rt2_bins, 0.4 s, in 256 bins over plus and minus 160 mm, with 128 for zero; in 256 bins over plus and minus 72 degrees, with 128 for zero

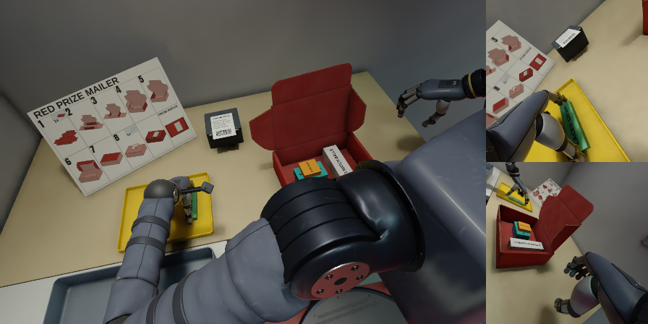R 429 -251 146, 18 17 -97, 70 66 25, 52, tips 14 14 125, 21 80 126, 4 81 125, -13 81 121, -27 83 110. L 473 413 22, 0 1 -100, -99 16 0, 96, tips 15 13 122, 24 -107 124, 6 -106 126, -10 -40 64, -21 -39 58. Base. Camera -65 307 739, 66 -9 -75, -28 -95 -13

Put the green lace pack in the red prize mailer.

0 128 128 128 128 128 128 118 128 128 128 128 128 128 128 128 128 128 128 128 128 128 128 127 127 162 130 126 101 17 128 123 130 127 134 129 128 133 128 128 128 129 128 128 129 128 128 128
